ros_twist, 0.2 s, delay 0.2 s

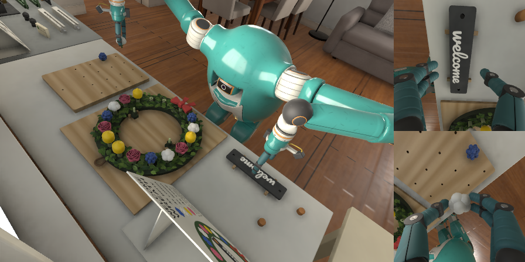R 352 -475 918, 1 1 -100, -63 -78 -1, 37, tips 0 -28 145, 12 26 146, -12 27 146. L 339 319 844, -1 0 -100, 100 2 -1, 80, tips 0 49 146, 12 -48 147, -12 -48 147. Base. Camera 855 368 1413, -57 -37 -74, -68 71 16

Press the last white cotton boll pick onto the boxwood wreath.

right_twist: {linear: {x: 0.041, y: 0.227, z: 0.003}, angular: {x: 0.00, y: 0.00, z: 0.00}}
right_gripper: {position: 0.022}
right_thumb: {thumb_x: 0.000, thumb_y: 0.000, thumb_z: 0.000}
right_index: {index_x: 0.000, index_y: 0.000, index_z: 0.000}
right_middle: {middle_x: 0.000, middle_y: 0.000, middle_z: 0.000}
left_twist: {linear: {x: 0.000, y: 0.000, z: 0.000}, angular: {x: 0.00, y: 0.00, z: 0.00}}
left_gripper: {position: 0.080}
left_thumb: {thumb_x: 0.000, thumb_y: 0.000, thumb_z: 0.000}
left_index: {index_x: 0.000, index_y: 0.000, index_z: 0.000}
left_middle: {middle_x: 0.000, middle_y: 0.000, middle_z: 0.000}
cmd_vel: {linear: {x: 0.000, y: 0.000}, angular: {z: 0.00}}
